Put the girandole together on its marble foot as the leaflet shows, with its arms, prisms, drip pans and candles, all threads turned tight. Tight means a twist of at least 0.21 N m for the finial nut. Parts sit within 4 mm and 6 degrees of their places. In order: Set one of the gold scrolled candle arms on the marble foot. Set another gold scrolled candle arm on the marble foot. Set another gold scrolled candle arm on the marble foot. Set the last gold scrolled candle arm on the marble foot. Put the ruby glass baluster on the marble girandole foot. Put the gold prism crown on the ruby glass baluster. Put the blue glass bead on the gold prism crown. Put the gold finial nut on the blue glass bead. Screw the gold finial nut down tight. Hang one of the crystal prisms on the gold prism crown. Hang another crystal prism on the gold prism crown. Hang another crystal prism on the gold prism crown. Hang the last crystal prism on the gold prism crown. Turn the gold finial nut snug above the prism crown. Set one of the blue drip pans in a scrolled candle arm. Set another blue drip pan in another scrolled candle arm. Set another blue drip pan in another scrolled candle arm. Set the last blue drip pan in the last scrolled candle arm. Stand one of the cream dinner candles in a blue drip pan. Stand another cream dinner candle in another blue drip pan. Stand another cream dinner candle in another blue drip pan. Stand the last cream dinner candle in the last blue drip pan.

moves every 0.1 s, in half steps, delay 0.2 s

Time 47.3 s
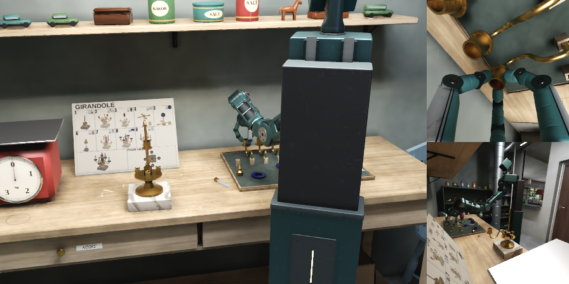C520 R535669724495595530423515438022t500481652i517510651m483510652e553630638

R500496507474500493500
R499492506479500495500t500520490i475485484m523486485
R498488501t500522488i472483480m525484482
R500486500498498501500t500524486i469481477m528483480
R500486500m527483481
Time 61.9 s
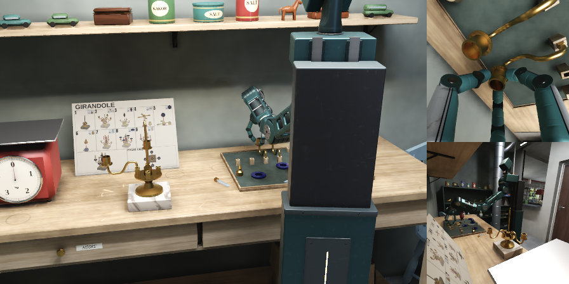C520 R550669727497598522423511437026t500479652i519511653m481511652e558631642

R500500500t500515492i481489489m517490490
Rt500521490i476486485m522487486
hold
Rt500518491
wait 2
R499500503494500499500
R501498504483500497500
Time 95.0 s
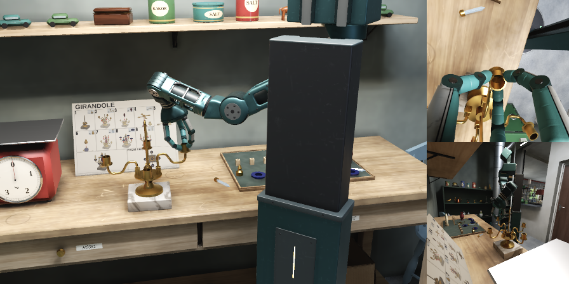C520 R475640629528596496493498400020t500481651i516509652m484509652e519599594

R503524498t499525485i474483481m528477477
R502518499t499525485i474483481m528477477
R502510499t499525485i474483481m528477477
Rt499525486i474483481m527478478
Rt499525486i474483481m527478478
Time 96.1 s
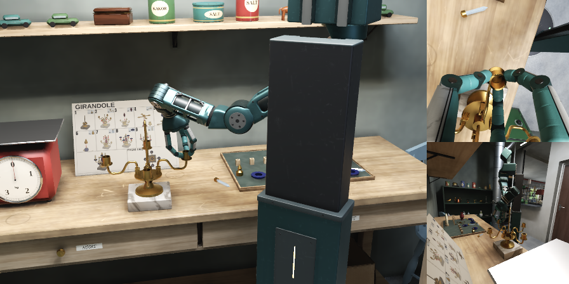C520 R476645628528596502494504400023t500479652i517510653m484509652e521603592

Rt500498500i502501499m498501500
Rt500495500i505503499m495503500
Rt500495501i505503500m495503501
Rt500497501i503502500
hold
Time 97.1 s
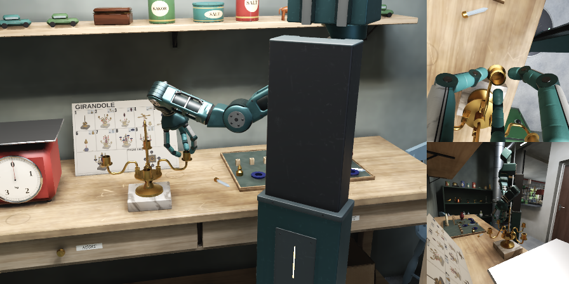C520 R475642628528596502494504400037t500473653i523514652m477513652e520601592

R536442589502514506500
R558468611501522504500
R570488614501524504500
R578500609501526504500
R587508603501526504500
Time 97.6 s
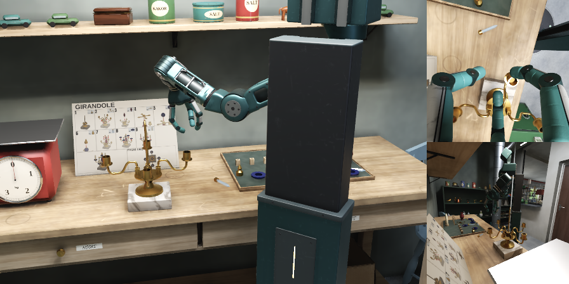C520 R482625645525597500483504402044t500469653i526515652m474515652e520595603

R592512597501526504500
R598514591501526502500
R601514586501526502500
R606516578501526504500
R610518573501526504500
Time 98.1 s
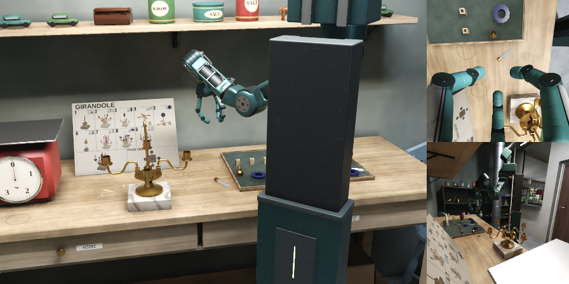C520 R507627674520598494458503409044t500469653i526515652m474515652e535598623

R615516567502528503500
R618514560502528503500
R622514555502526503500
R625512549502526503500
R626510543502526503500
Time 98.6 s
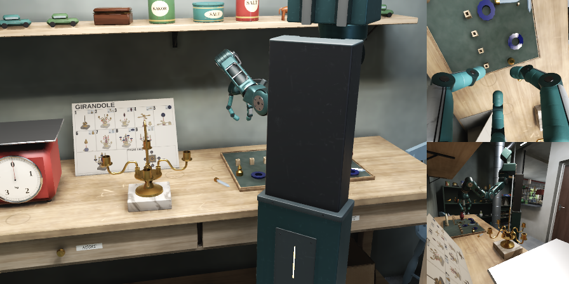C520 R534631690514599490438501421044t500469653i526515652m474515652e549601632

R628510536505526504500
R631508530505528504500
R632506524505528504500
R632506520505526504500
R632508510507526503500
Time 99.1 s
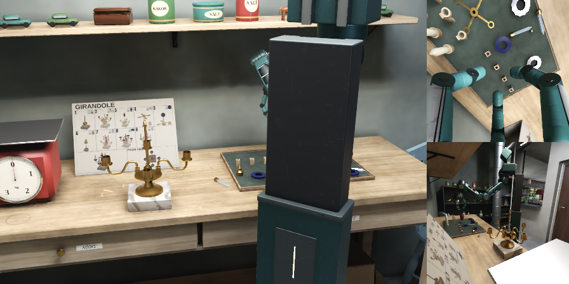C520 R571634702507599491419500441044t500469653i526515652m474515652e571604639

R634506502507528503500
R633508497507528503500
R631512491506526501500
R630520485507526500500
R628530479507526500500
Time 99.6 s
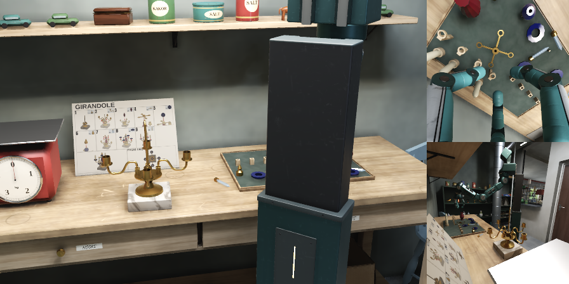C520 R603636703502600494408500460044t500469653i526515652m474515652e587606640

R610542477506522501500
R586556481504518499500
R554558488503512498500
R523552494
R503534498
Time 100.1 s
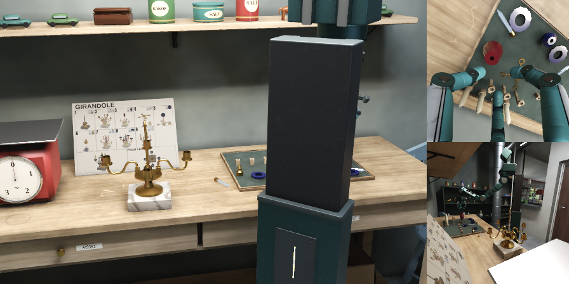C520 R633646698500600499402500481044t500469653i526515652m474515652e602610635

hold
hold
R500500500
hold
R501512502
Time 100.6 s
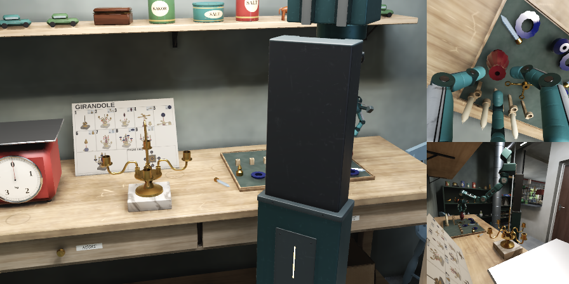C520 R636653698501600500401501483044t500469653i526515652m474515652e603612633

R501530502499500503500
R501540502
R502538499
R500526500
R500512500
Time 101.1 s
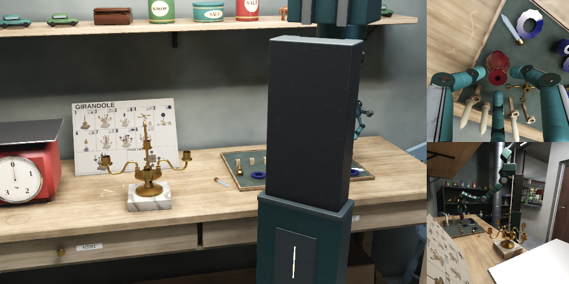C520 R637658698500600500401500483044t500469653i526515652m474515652e603613632

hold
Rt500501500
Rt500505500i496498500m504498500
Rt500505500
Rt500505500i496498500m504498500
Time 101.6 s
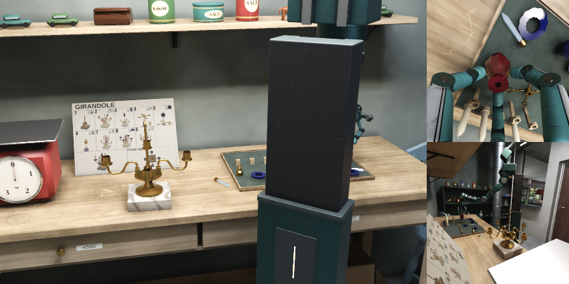C520 R637662698500600500401500483042t500471653i526515652m475515652e603613632

Rt500505500i496498500m504498500
Rt500505500i496498500m504498500
Rt500505500i496498500m504498500
Rt500505500i496498500m504498500
Rt500505500i496498500m504498500
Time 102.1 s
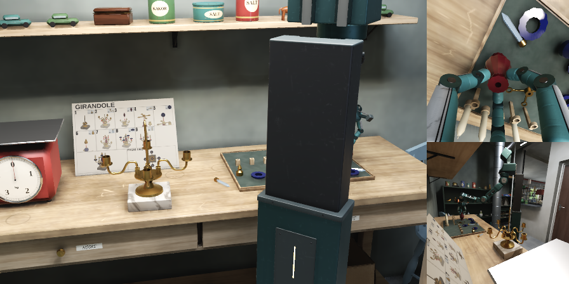C520 R637662698500600500401500483029t500478653i520512652m480512652e603613632

Rt500500499i496498500m504498500
Rt500502499i499500500m501500500
Rt500511495i489494494m511494494
Rt500519492i480488488m520488488
Rt500522488i474485482m526485482
R500498500i475485483m525486483
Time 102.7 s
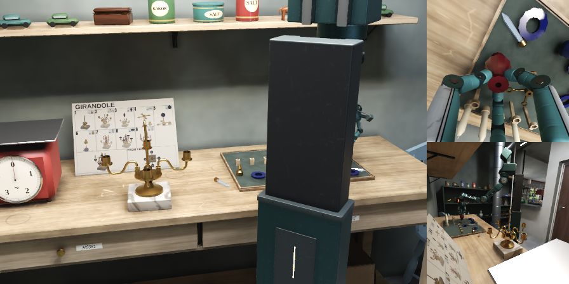C520 R637662698500600500401500483021t500481652i517510652m483510652e603613632

hold
Rt500520489m524486484
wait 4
R500494500
hold
hold
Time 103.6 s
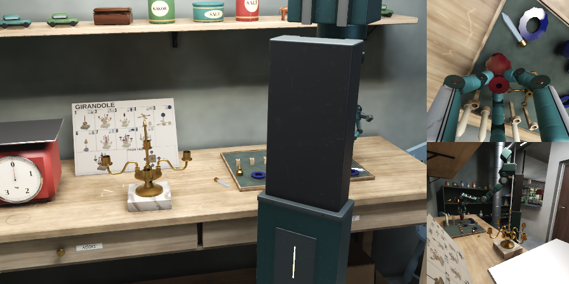C520 R637662698500600500401500483018t500483652i516509652m485509651e603613632

hold
R499476498
R493452500500498500500
R467432508497492502500
R432426514492486503500
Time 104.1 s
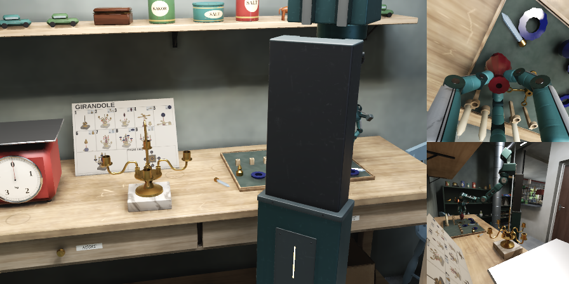C520 R637659698500600500401500483018t500483652i516509652m485509651e603613632

R399436522489480502500
R378456522487476502500
R366474520485472503500
R363482515485472503500
R363486508486472500500
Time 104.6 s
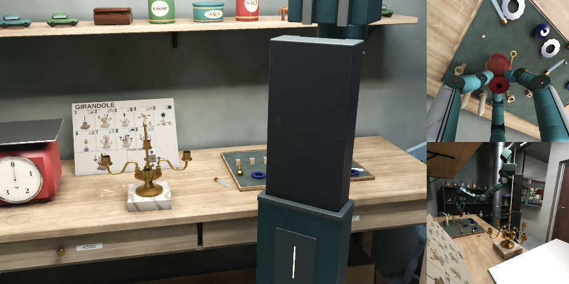C520 R614644703499600491406496467018t500483652i516509652m485509651e591606640

R363486501487470499500
R364486495490472499500
R362488492492472498500
R363486486492470498500
R365486478492470498500
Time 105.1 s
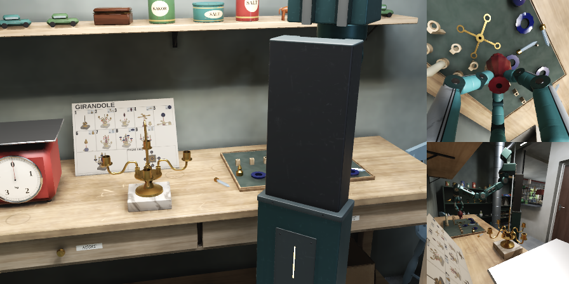C520 R581642704503598481416492446018t500483652i516509652m485509651e576601643

R364484471493472497500
R367486464495472496500
R371484459495470496500
R372480454496470498500
R373476448496470498500
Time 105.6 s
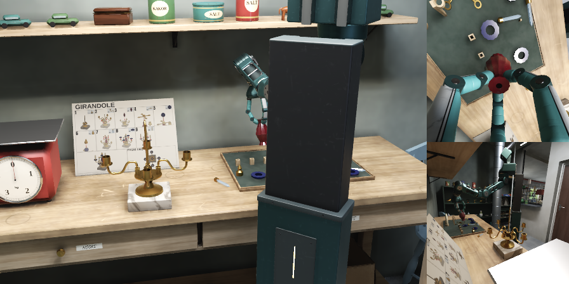C520 R542638697513596476435490425018t500483652i516509652m485509651e551592639

R376472441497472499500
R379466439499472498500
R383462437500472500500
R387452436502472503500
R393442437503474505500
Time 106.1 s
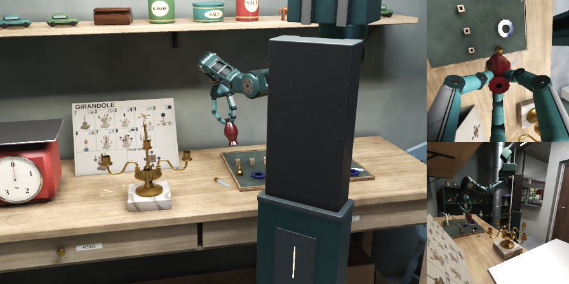C520 R512633684521595478455489411018t500483652i516509652m485509651e536585632

R397432440506476508500
R399426440507478510500
R404422437507478510500
R410418435508478512500
R415418432506480513500
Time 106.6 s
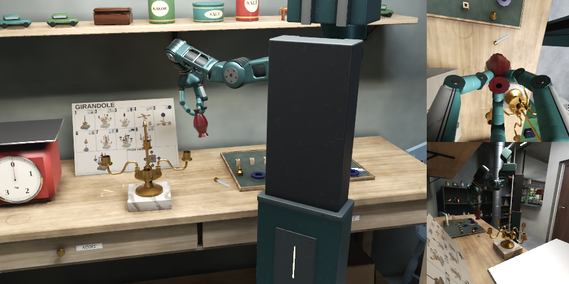C520 R480616667520597488479492402018t500483652i516509652m485509651e518570619

R418416428506480513500
R423414422505478514500
R427416417506478516500
R432422410505480514500
R436430405502480513500
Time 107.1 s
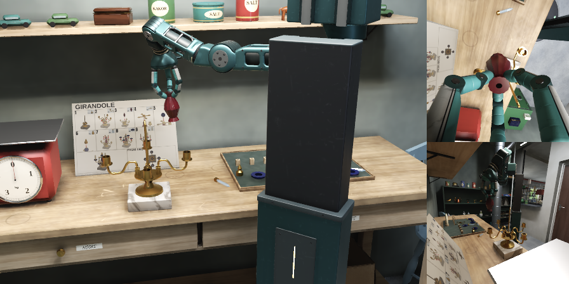C520 R460597650511599496498497400018t500483652i516509652m485509651e510558608

R448454405499480513500
R460482416498482508500
R479512447498488504500
R491528480
R501524497
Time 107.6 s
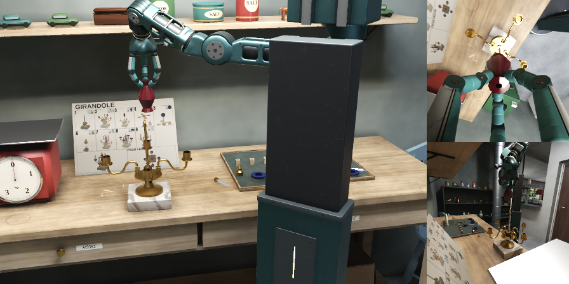C520 R443583625501600499517499402018t500483652i516509652m485509651e505552593

hold
R503498501
hold
hold
hold
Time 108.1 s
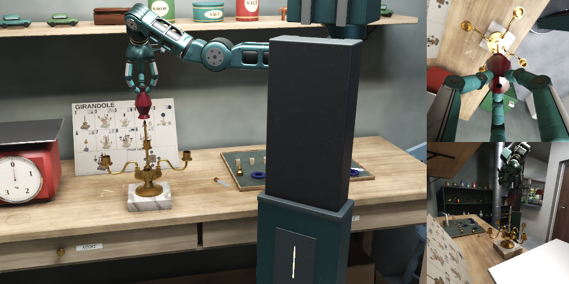C520 R442587624500600499518499402018t500483652i516509652m485509651e505555593

hold
R503498501
hold
hold
hold
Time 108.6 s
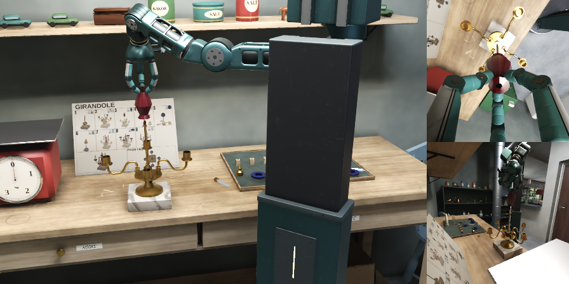C520 R443587624500600499518499402018t500483652i516509652m485509651e505556593

R502500499
R503504501t500519490i475485483m525487484
R503508501
R503506501
R503504501
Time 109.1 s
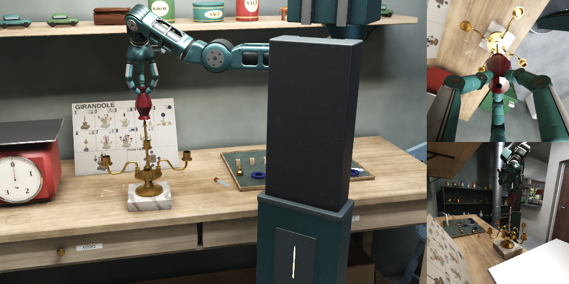C520 R443588623500600499518499402018t500483652i516509652m485509651e505556593

R502502499
R502504499
R502506499
R502504499
R502500499
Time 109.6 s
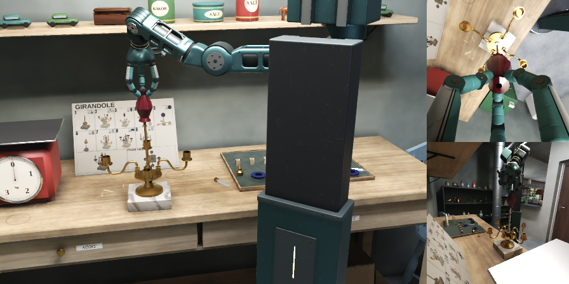C520 R443590624500600499518499402018t500483652i516509652m485509651e505559593

hold
hold
hold
R501526502
R501556502
R503580501
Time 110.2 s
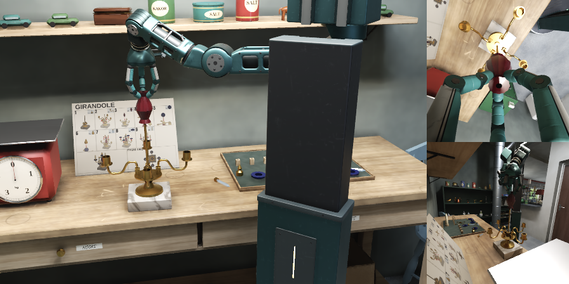C520 R443591624500600499518499402018t500483652i516509652m485509651e505559593

R500586500
R502590499
R502588499m525487484
R502580499i475485483m525487484
R502570499m525487483
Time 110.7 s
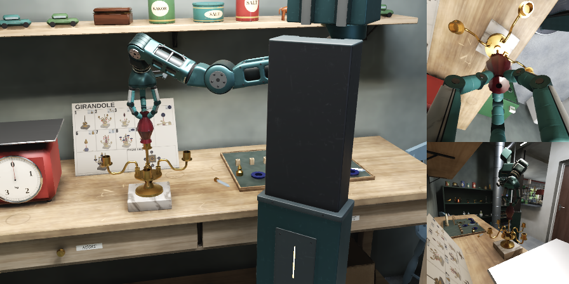C520 R443611624500600498518498402018t500483652i516509652m485509651e507573592

R502556499i475485483m525487484
R502544499m525487484
R502530499i475485483m525487484
R502518499i475485483m525487484
Ri475485483m525487484
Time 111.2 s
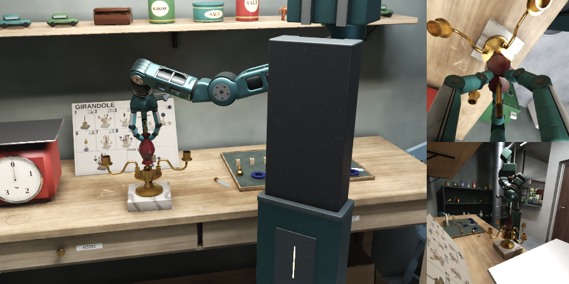C520 R443630624500600499518498402018t500483652i516509652m485509651e510581592

Ri475485483m525487484
Ri475485483m525487484
Ri475485483m525487484
R503500501t500515493i480488488m519490489
Rt500505498i493496497m507496497
R502498499t500499500i501500500m499500500
Rt500499500
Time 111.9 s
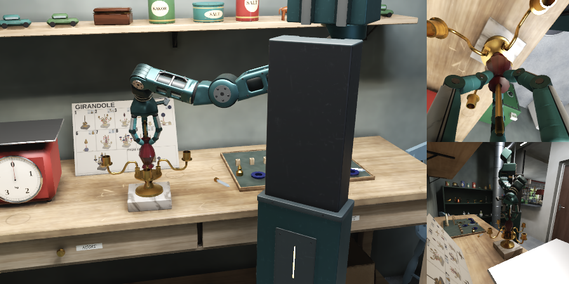C520 R443632624500600499518499402018t500483652i516509652m485509651e510582592

Rt500499500i501501500m499501500
Rt500498499i502501499m499501499
Rt500494500i505503500m496503500
Rt500490500i508504500m491505500
Rm491505500
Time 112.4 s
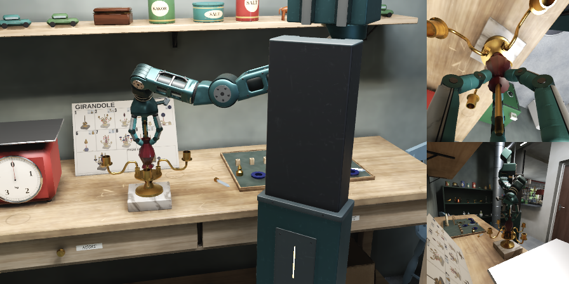C520 R443632624500600499518499402025t500480652i519511652m482511652e510582592

Rm496503500
R500496500
R500476500
R500452500
R500436500
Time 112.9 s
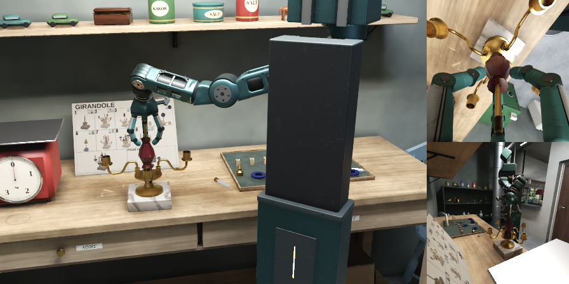C520 R443631624500600499518499402043t500470652i526515652m474515652e510582592

R501430502t500502500i499499500m501499500
R501420502i498499500m502499500
R504416507499502498500t500509497i489494496m510494496
R524428542499514498500t500502500i498499500m502499500
R548450581499526496500t500506498i494496498m506496498
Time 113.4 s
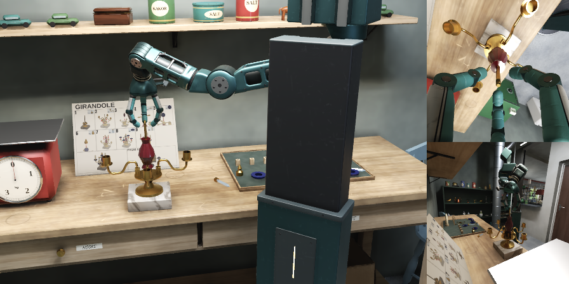C520 R443613624500600499518499402039t500472652i524514652m475514652e508576592

R566490605497534495500t500497501i503502502m497501502
R573522612497536495500t500503499i496498499m504498499
R581542609498536494500t500497502i503502502m497502502
R583548601498536494500
R589552592498538494500
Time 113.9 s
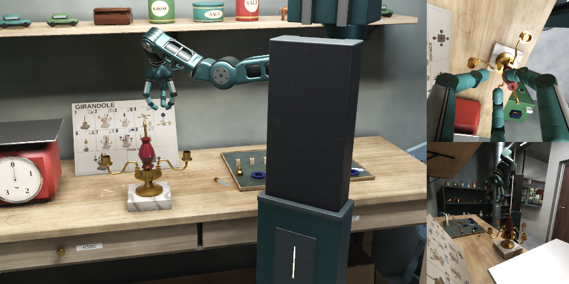C520 R460609650503600496489496401028t500477651i519511651m480511651e513573608

R593552587498538494500
R598552584498536494500
R601552582498536494500
R606554575498536494500
R609552569498536494500
